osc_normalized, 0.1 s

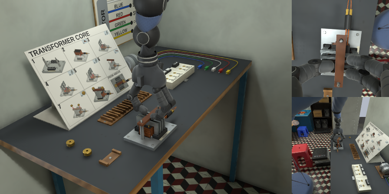R 507 -505 895, -1 0 -100, -54 84 0, 22, tips 0 -24 159, 15 21 160, -15 21 160. Camera 833 262 1390, -34 -82 -46, -92 40 -5

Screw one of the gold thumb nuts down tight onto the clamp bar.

[0.000, 0.000, 0.000, 0.000, 0.000, 0.000, 0.65, 0.000, 0.000, 0.000, 0.000, 0.000, 0.000, 0.000, 0.000, 0.000]
